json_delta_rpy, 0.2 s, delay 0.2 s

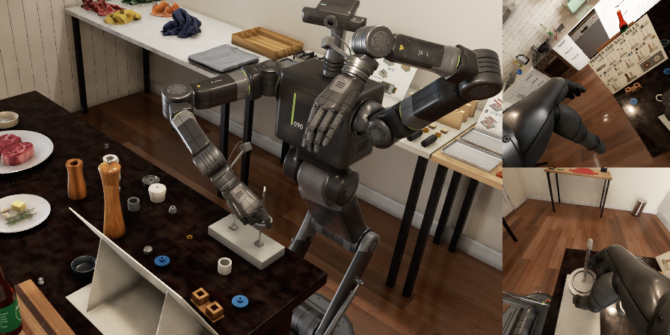R 357 85 128, -49 10 -87, 22 98 -1, 35, tips 15 12 125, 15 81 125, 6 45 63, -10 43 56, -22 42 51. L 399 280 489, 0 0 -100, -100 0 0, 96, tips 15 12 123, 21 -106 124, 4 -106 125, -13 -107 122, -28 -104 102. Base. Camera 1318 893 1056, -64 -57 -52, -69 72 7

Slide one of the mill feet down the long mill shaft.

{"right": {"position": {"x": 0.2, "y": -0.3, "z": -24.1}, "grip": 0.21}}
